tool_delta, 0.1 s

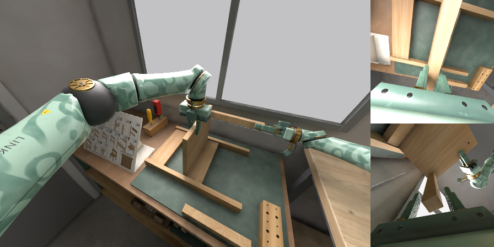R 331 347 454, -89 0 46, -40 -48 -78, 60. L 37 333 401, -1 100 0, 89 0 -46, 20. Base. Head 3 36. Camera 607, 0 59 80, 100 0 0

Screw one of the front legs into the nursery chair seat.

R500500499501500440500 L500501500500500500480 B500500500
